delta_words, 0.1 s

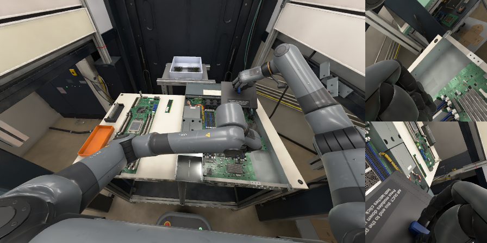R 308 373 575, -2 90 43, -100 -5 7, 9, tips 16 34 123, 25 59 124, 6 59 124, -14 43 56. L 234 440 241, 1 98 18, -100 -1 9, 0, tips 24 -43 81, 23 -47 124, 6 -44 75, -13 -40 67. Base. Camera 536, 0 74 67, 100 0 0

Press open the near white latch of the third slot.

R left 1 tipaway 0 close 9t502514496i499492497m500493497r500500500 L right 8 down 19 near 1 tipright 1t500499500i500501501m500500500r500500500
